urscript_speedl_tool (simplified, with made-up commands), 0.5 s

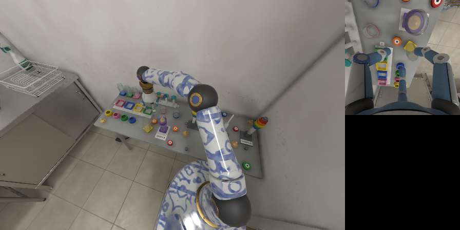R -131 580 483, 1 100 -1, -62 0 -78, 59, tips 0 -38 147, 32 19 147, -32 19 147. Base. Camera 1592, 0 80 59, 100 0 0

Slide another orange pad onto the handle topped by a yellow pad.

speedl(in_tool([-0.052, -0.018, 0.209, 0.00, -0.01, -0.02]), a=5)
rq_move(149)
set_thumb([0.000, 0.000, 0.000])
set_index([0.000, 0.000, 0.000])
set_middle([0.000, 0.000, 0.000])
set_base([0.000, 0.000, 0.000])
